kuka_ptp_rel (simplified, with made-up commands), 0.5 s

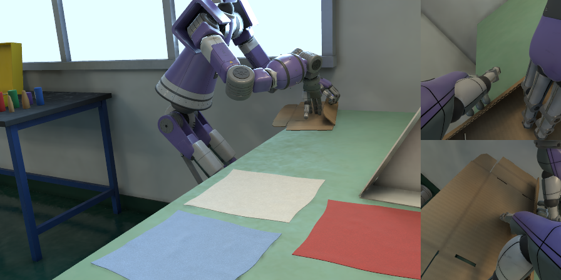R joints 71 38 -53 104 71 -83 -38, 442 -106 819, -2 -24 -97, 1 97 -24, 96, tips 15 -6 124, 25 140 101, 4 151 105, -12 131 109. L joints 52 16 -46 117 -1 -100 49, 472 44 829, 1 5 -100, -100 -6 -1, 0, tips 65 -96 80, 23 -78 105, 5 -82 112, -13 -77 106. Torso joints 410. Base. Camera 755 -1840 1228, -37 89 -27, 93 37 -8

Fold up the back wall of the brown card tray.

R: PTP_REL {A1 0.00, A2 -0.06, A3 -0.04, A4 -0.08, A5 -0.03, A6 0.01, A7 -0.01}
R: SET_middle({middle_x -0.1, middle_y 8.5, middle_z -9.8})
L: PTP_REL {A1 4.40, A2 -1.75, A3 2.57, A4 -6.38, A5 2.65, A6 2.08, A7 -2.77}
L: SET_index({index_x -0.1, index_y -1.4, index_z 0.7})
L: SET_middle({middle_x -1.2, middle_y -1.7, middle_z -0.6})
